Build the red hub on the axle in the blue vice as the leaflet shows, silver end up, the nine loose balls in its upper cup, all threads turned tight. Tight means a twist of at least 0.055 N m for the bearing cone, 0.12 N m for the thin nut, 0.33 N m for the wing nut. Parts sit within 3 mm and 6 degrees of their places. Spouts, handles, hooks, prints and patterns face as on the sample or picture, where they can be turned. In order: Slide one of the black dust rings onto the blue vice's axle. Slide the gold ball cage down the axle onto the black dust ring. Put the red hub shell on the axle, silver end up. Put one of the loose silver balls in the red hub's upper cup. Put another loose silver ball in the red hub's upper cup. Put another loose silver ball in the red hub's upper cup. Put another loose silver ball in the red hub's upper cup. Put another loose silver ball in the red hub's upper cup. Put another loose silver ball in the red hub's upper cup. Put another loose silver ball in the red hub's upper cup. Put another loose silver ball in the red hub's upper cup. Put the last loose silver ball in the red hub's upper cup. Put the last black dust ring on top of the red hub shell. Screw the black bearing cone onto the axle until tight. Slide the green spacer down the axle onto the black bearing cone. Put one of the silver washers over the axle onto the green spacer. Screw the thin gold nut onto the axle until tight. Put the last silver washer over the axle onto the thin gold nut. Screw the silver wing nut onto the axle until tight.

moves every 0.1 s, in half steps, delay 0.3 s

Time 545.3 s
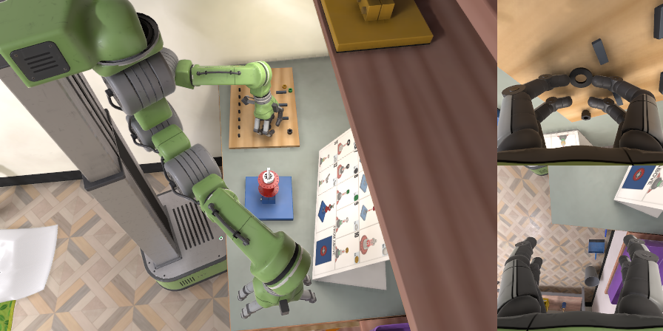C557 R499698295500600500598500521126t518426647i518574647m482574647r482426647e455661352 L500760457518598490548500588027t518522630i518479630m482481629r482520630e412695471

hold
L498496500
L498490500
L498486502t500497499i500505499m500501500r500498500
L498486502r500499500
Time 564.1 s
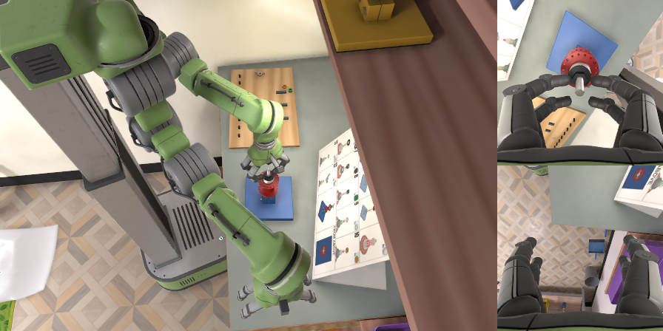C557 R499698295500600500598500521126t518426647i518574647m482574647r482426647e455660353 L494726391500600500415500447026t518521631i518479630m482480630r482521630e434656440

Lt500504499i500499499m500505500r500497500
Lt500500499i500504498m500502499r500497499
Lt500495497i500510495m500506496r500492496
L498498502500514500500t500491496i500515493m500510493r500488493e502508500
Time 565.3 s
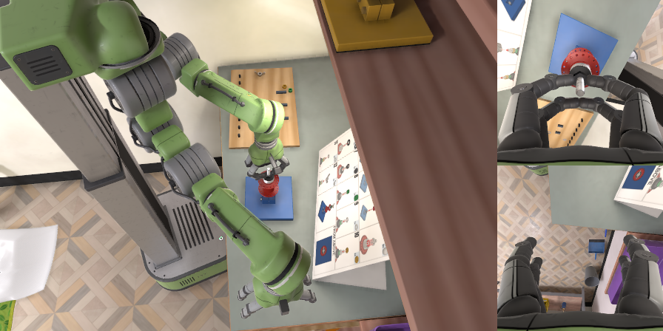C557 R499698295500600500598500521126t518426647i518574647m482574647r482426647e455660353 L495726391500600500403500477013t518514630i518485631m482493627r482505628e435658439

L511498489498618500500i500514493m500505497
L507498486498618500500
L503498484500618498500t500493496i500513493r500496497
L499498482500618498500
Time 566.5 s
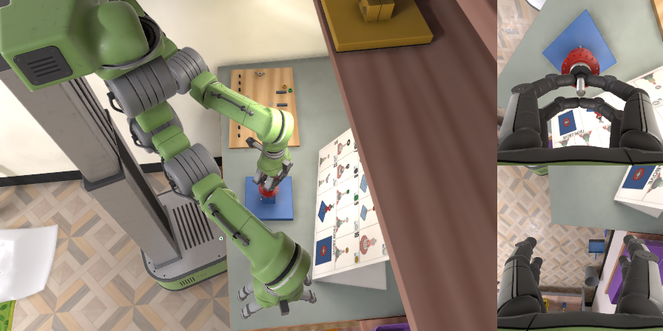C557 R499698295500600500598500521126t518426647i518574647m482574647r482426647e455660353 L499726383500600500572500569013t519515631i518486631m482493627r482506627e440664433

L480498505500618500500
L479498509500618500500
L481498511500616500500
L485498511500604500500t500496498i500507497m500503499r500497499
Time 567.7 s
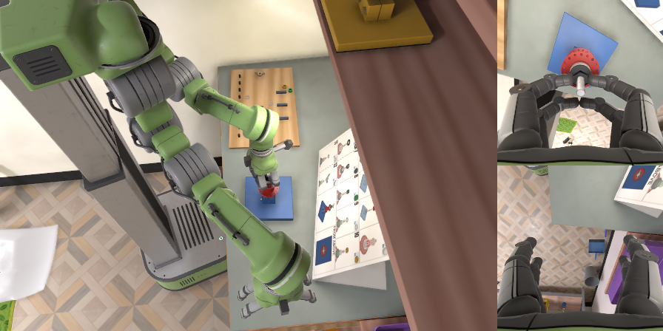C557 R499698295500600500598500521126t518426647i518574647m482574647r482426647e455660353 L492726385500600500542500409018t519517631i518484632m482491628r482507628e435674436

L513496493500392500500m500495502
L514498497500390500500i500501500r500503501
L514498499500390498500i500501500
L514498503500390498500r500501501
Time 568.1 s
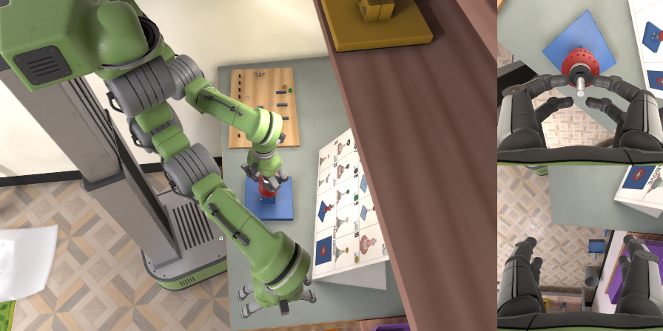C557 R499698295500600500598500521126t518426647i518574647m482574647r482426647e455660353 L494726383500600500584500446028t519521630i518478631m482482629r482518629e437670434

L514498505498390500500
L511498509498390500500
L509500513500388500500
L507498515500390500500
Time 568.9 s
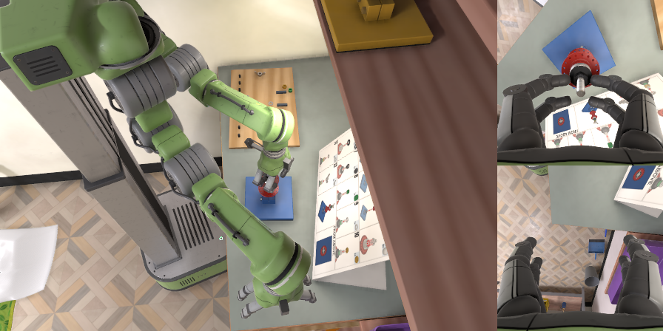C557 R499698295500600500598500521126t518426647i518574647m482574647r482426647e455660353 L500726384500600500549500587026t519521631i518479630m482479630r482521631e441661434

L491498517500390500500
L489498517500390500500
L487500515500390500500
L483500511500390500500
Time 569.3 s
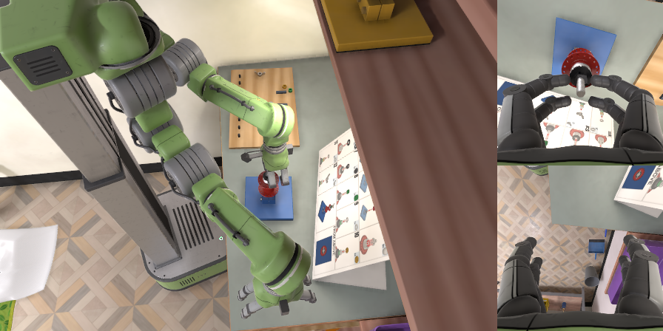C557 R499698295500600500598500521126t518426647i518574647m482574647r482426647e455660353 L500726388500600500470500595026t519521631i518479630m482479630r482521631e440659436

L481498507500390500500
L480498505500390500500
L480498503500390500500
L480500499500390500500
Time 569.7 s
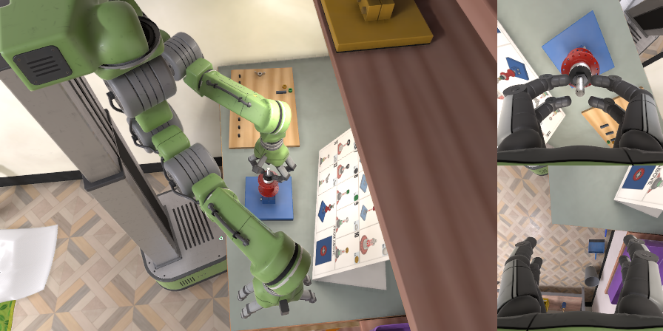C557 R499698295500600500598500521126t518426647i518574647m482574647r482426647e455660353 L498726391500600500410500544026t519521631i518479630m482479630r482521631e437656439

L482498495500390500500
L484498493500404500500t500494500i500505500m500505500r500494500
L488498493500428500500t500490500i500510500m500510500r500490500
L492500497500458500500t500498499i500504499m500504499r500496498
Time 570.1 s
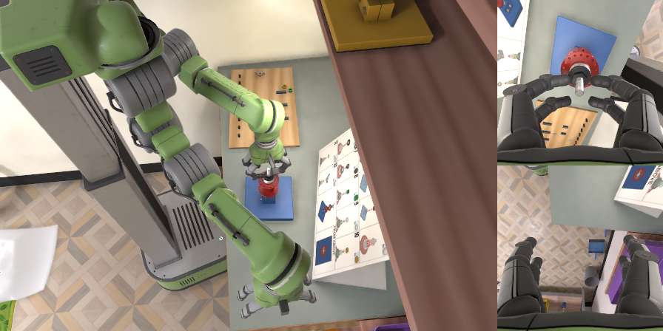C557 R499698295500600500598500521126t518426647i518574647m482574647r482426647e455660353 L495726391500600500407500465026t519521631i518479630m482479630r482521631e435654440

L496498500t500501500i500500499m500501500r500499500
L498498502500496500500t500503499i500499499m500503500r500497500
Lt500498498i500507497m500506498r500494498
Lt500494497i500513495m500511495r500488495
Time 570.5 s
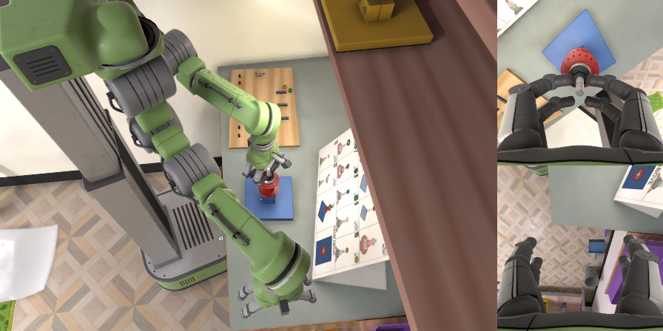C557 R499698295500600500598500521126t518426647i518574647m482574647r482426647e455660353 L493726389500600500438500421016t519515631i518484631m482486630r482514631e434654439

L496500500t500490495i500516492m500514492r500486492
Re502498498 L498500502500516500500t500492496i500514493m500510494r500490494e500516500
L500500504500540500500t500491496i500515493m500508496r500492496
L504498506500570500500
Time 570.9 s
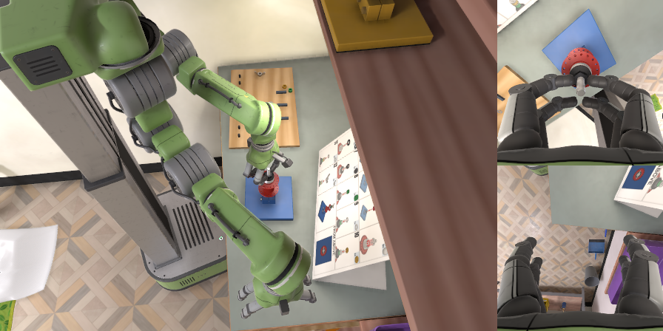C557 R499698295500600500598500521126t518426647i518574647m482574647r482426647e455660353 L493726390500600500440500420015t519516629i518485629m482490628r482509628e434654439

L509500509500598500500i500516492
L514500507500614500500
L514500503500618500500
L514500499500620500500
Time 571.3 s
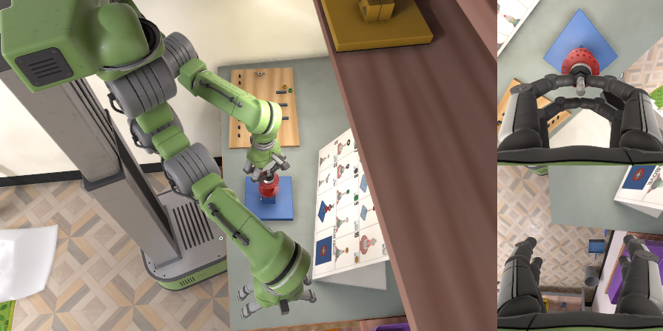C557 R499698295500600500598500521126t518426647i518574647m482574647r482426647e455660353 L494726390500600500420500440013t519515630i518485630m482494627r482506627e434657440

L514500495500620500500
L513500493500618500500
L509500489500618500500
L507500486500618498500
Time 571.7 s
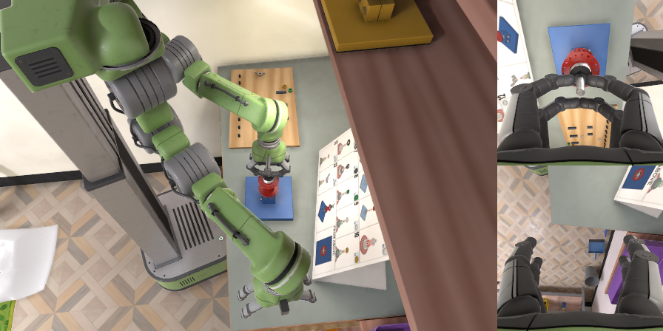C557 R499698295500600500598500521126t518426647i518574647m482574647r482426647e455660353 L497726391500600500402500520013t519515630i518486630m482494627r482506627e437660439

L503500484500618498500
L499500484500618500500
L495500484500620500500
L491500483500618500500
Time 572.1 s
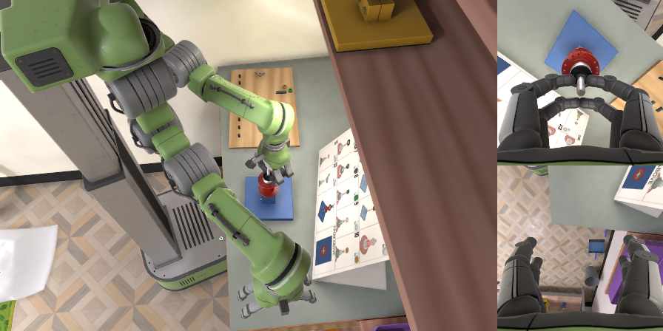C557 R499698295500600500598500521126t518426647i518574647m482574647r482426647e455660353 L500726389500600500452500588013t519515630i518486630m482494627r482506627e440662437

L489500485500618500500
L485500487500618500500
L483500491498618498500
L480500495498618500500
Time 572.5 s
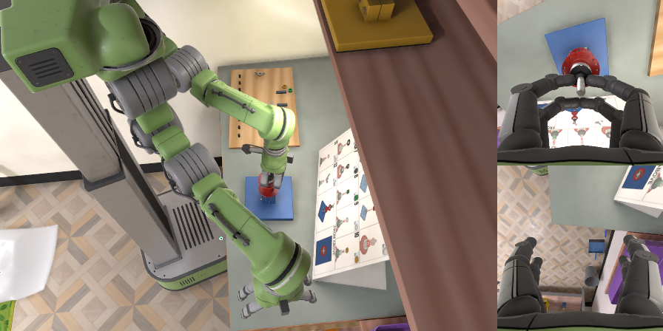C557 R499698295500600500598500521126t518426647i518574647m482574647r482426647e455660353 L501726385500600500536500593013t519515630i518486630m482494627r482506627e441664434

L480500497500616500500
L480500501500618500500
L480500505500618500500
L481500509500618500500
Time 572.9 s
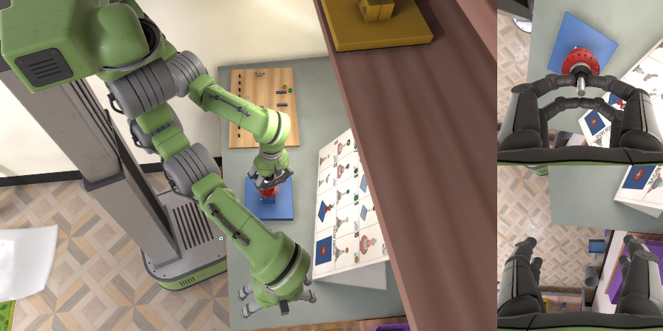C557 R499698295500600500598500521126t518426647i518574647m482574647r482426647e455660353 L498726382500600500595500532013t519515630i518486630m482494627r482506627e439667433

L483500511500618500500
L485500511500604500500t500496498i500508496m500504498r500496498
L489500511500582500500t500501500i500501500m500501500r500499500
L493500508500552500500i500499500m500499500r500501500
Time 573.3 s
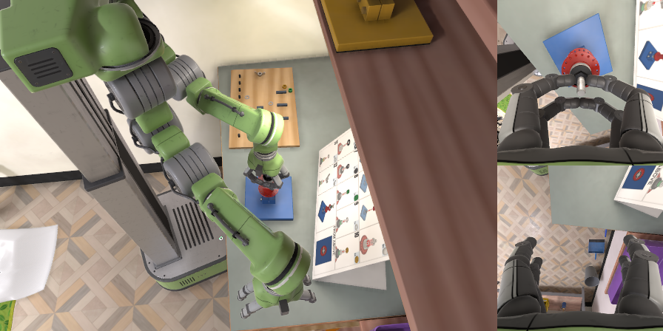C557 R499698295500600500598500521126t518426647i518574647m482574647r482426647e455660353 L494726383500600500586500449013t519515630i518486630m482494627r482506627e437672434

L496498502t500502500i500498500m500498500r500502500
L498498500500492500500t500502500i500498500m500497500r500503500
L500498496500470500500t500503500i500498500m500497500r500503500
L502498494500444500500t500505500i500494499m500490501r500511501
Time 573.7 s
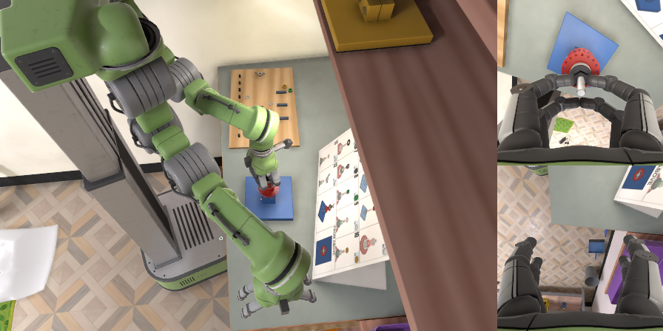C557 R499698295500600500598500521126t518426647i518574647m482574647r482426647e455660353 L492726385500600500543500410014t519516630i518486631m482493628r482506628e435675436

L507498490498414500500t500503500i500494500m500490502r500511502
L511498491498396500500i500496500m500491502
L513496493500390500500i500500501m500495502r500505502
L512498497500390500500i500501500
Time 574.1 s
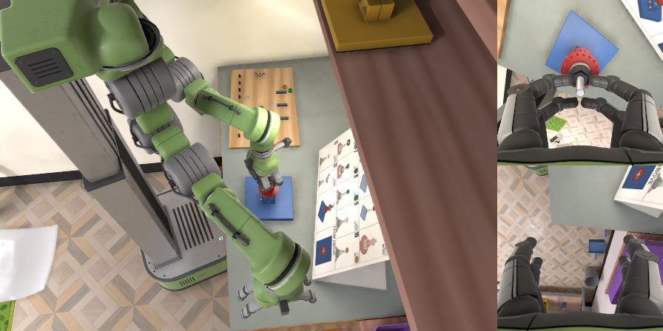C557 R499698295500600500598500521126t518426647i518574647m482574647r482426647e455660353 L493726384500600500558500419021t519519630i518482631m482489628r482511628e436674435

L514498499500390498500
L514500503500390500500
L514498507500390500500m500499500
L511496509500390498500
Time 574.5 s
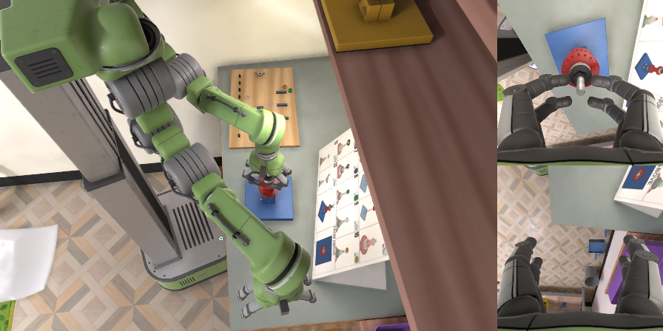C557 R499698295500600500598500521126t518426647i518574647m482574647r482426647e455660353 L496726382500600500599500484026t519521630i518479631m482480630r482520630e438669434

L509498513500390498500
L507500515498390500500
L505500518500390500500
L501498518500390500500
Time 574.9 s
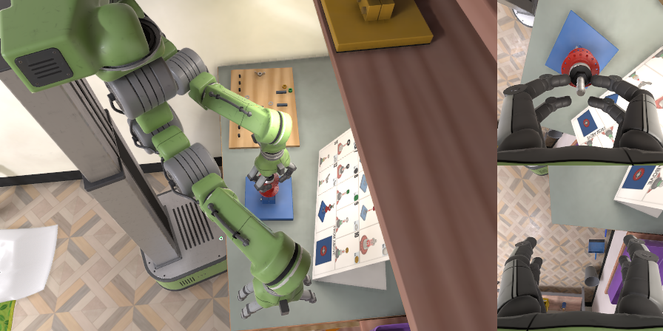C557 R499698295500600500598500521126t518426647i518574647m482574647r482426647e455660353 L499726383500600500579500561026t519521630i518479631m482480630r482520631e440664433

L499498518500390500500
L495500518500390500500
L493500518500390500500
L489498515500390500500
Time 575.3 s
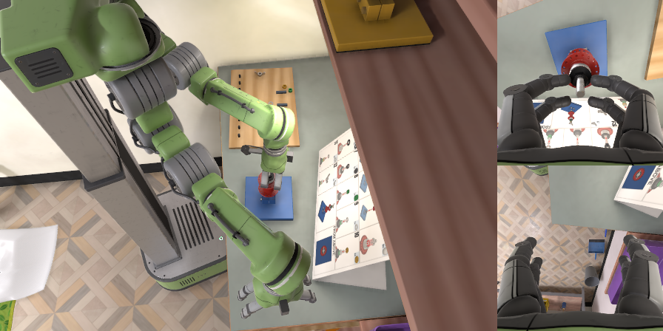C557 R499698295500600500598500521126t518426647i518574647m482574647r482426647e455660353 L501726386500600500510500599026t519521630i518479631m482479630r482520631e440661435

L485498515500390500500
L483498511500390498500
L481498509500390500500
L480498505500390500500
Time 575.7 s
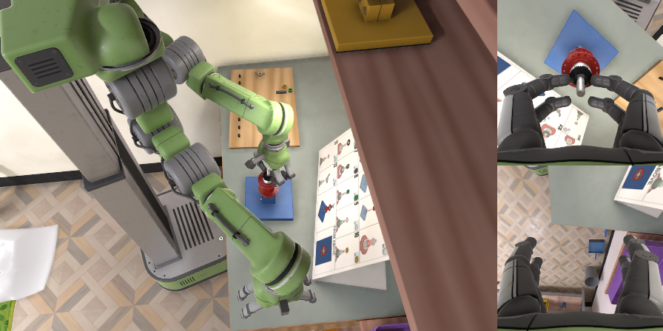C557 R499698295500600500598500521126t518426647i518574647m482574647r482426647e455660353 L500726390500600500435500576026t519521630i518479631m482479630r482520631e439658437

L480498501500390500500
L480500499500390500500
L482500495500388500500
L484498493500404500500t500494501i500506500m500505500r500495500
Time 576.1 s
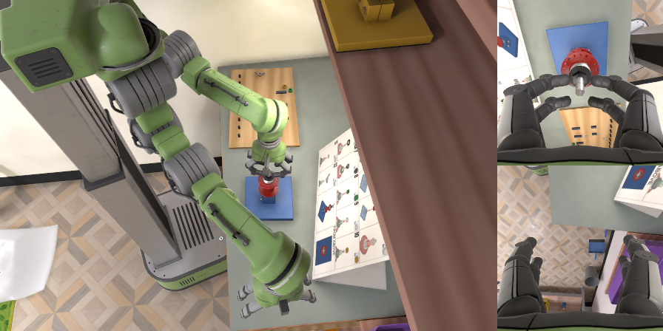C557 R499698295500600500598500521126t518426647i518574647m482574647r482426647e455660353 L496726391500600500400500505026t519521630i518479631m482479630r482520631e436655439

L488498495500430500500t500490501i500510500m500510500
L492500497500460500500t500495500i500505500m500505500r500495500
L496500500500484500500t500501500i500501500m500505500r500495500
L496500502500496500500t500503499i500499499m500503500r500495500
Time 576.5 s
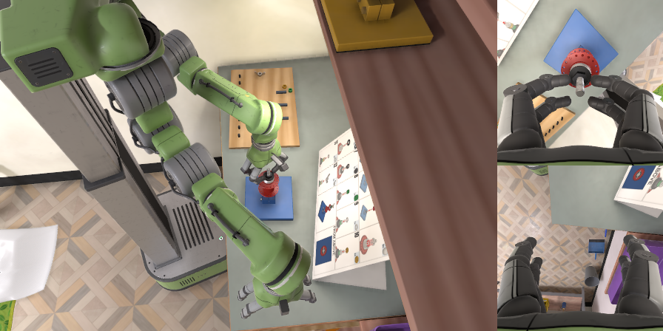C557 R499698295500600500598500521126t518426647i518574647m482574647r482426647e455660353 L493726390500600500426500433024t519520630i518480631m482480630r482520631e434655439

Lt500498498i500507497m500505498r500496498
Lt500494496i500512494m500509495r500492495
L500498502500514500500t500490495i500516491m500512492r500489492
L502498504500540500500t500492496i500515492r500491494
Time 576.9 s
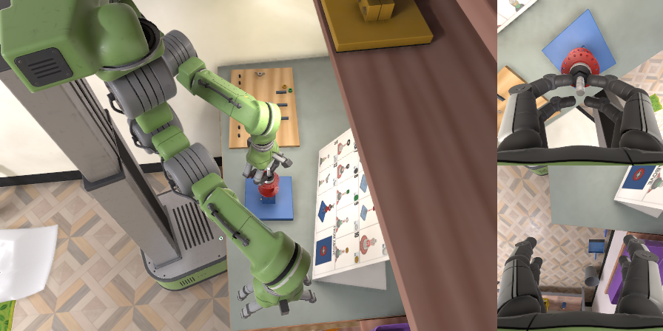C557 R499698295500600500598500521126t518426647i518574647m482574647r482426647e455660353 L493726390500600500439500420018t519517631i518483631m482487631r482513631e434655439

L506498506500570500500t500490496i500516492m500508497r500493497
L510498507500596500500i500517492m500508497
L514498505498612500500
L516498503498618500500i500517491
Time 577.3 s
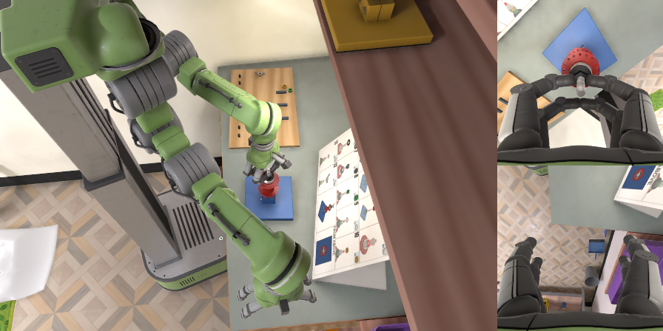C557 R499698295500600500598500521126t518426647i518574647m482574647r482426647e455660353 L493726390500600500430500429014t519515630i518485630m482494626r482507626e434655439

L514498499500618498500
L514500495500618498500t500492495i500516491m500506496r500494496
L513500491500618500500t500493496i500515492m500505497r500495497
L509498487500618500500i500514492m500504497
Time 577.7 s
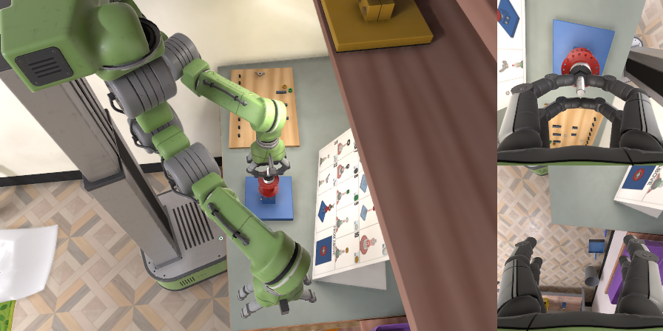C557 R499698295500600500598500521126t518426647i518574647m482574647r482426647e455660353 L496726391499600500400499498013t519514630i518485631m482495628r482507628e436658439

L505498484500618500500
L503500484500618498500r500496498
L499500482500618498500i500513493m500504498
L495498482500618500500
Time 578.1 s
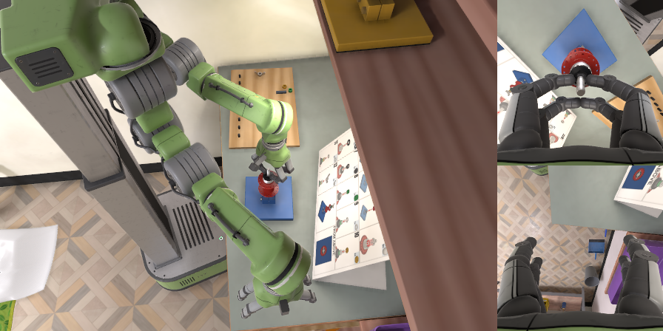C557 R499698295500600500598500521126t518426647i518574647m482574647r482426647e455660353 L500726390500600500434500575013t519515630i518486631m482495628r482507628e439660437

L491500483500618500500i500514492m500505497r500495497
L487500485500618500500
L483498487500618500500
L481498491500618500500
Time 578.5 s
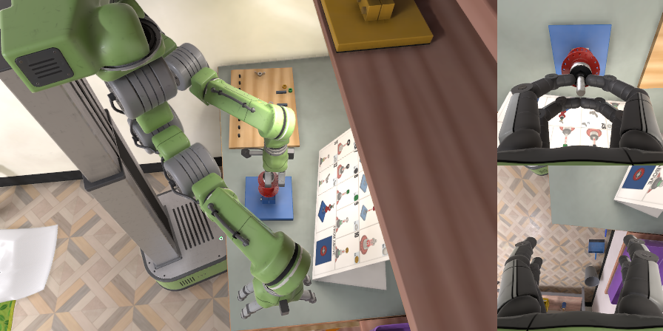C557 R499698295500600500598500521126t518426647i518574647m482574647r482426647e455660353 L501726386500600500515500599013t519515631i518486631m482495627r482507627e441662435

L480498495500618500500
L478500498500618500500
L478500502500618500500
L480500505500618500500
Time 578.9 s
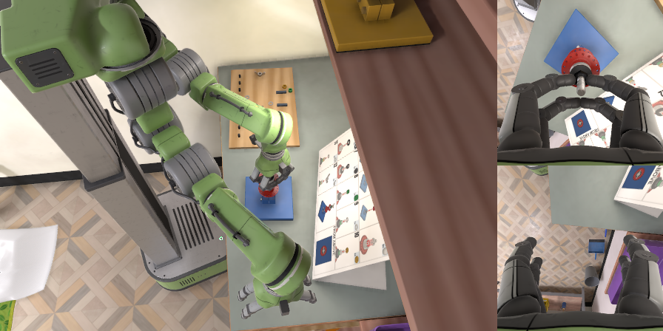C557 R499698295500600500598500521126t518426647i518574647m482574647r482426647e455660353 L499726383500600500579500561013t519515631i518486631m482495627r482507627e440665433

L481500509500616500500
L483498513500616500500
L485498513500604500500t500496498i500507497m500502499r500498499
L491498511500582500500t500499500i500501500m500501500r500499500
